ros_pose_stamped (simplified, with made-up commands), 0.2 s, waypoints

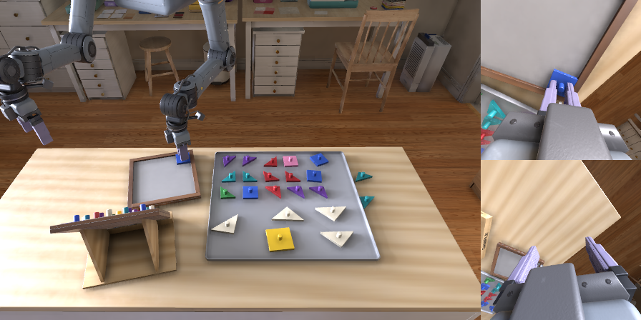R 581 -50 209, 0 0 -100, -16 -99 0, 94. L 318 274 38, 0 0 -100, -61 -79 0, 20. Camera 952 837 788, -64 -34 -69, -45 89 -1
right_pose: {position: {x: 0.5806, y: -0.0503, z: 0.2093}, orientation: {x: -0.997, y: 0.081, z: 0.000, w: 0.002}}
right_gripper: {position: 0.0940}
left_pose: {position: {x: 0.3183, y: 0.2739, z: 0.0381}, orientation: {x: -0.947, y: 0.322, z: 0.000, w: 0.002}}
left_gripper: {position: 0.0197}

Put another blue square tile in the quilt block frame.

right_pose: {position: {x: 0.5807, y: -0.0505, z: 0.2092}, orientation: {x: -0.997, y: 0.081, z: 0.000, w: 0.002}}
left_pose: {position: {x: 0.3184, y: 0.2736, z: 0.0381}, orientation: {x: -0.947, y: 0.322, z: 0.001, w: 0.002}}
left_gripper: {position: 0.0267}
